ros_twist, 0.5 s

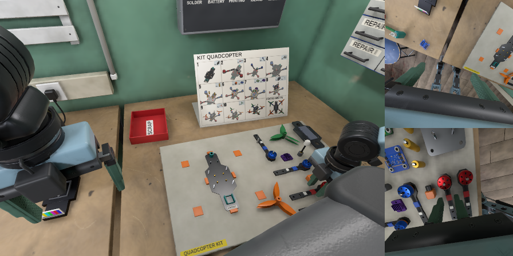R 259 -492 862, 0 0 -100, -98 19 1, 26. L 360 68 1097, 0 0 -100, 0 -100 0, 110. Base. Head -25 43. Camera 163 -35 1371, 66 -31 -68, -42 -91 0

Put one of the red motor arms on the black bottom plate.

right_twist: {linear: {x: 0.000, y: 0.000, z: -0.030}, angular: {x: 0.00, y: 0.00, z: 0.01}}
right_gripper: {position: 0.026}
left_twist: {linear: {x: 0.000, y: 0.000, z: 0.000}, angular: {x: 0.00, y: 0.00, z: 0.00}}
left_gripper: {position: 0.110}
cmd_vel: {linear: {x: 0.000, y: 0.000}, angular: {z: 0.000}}
head: {pan: 0.00, tilt: 0.00}
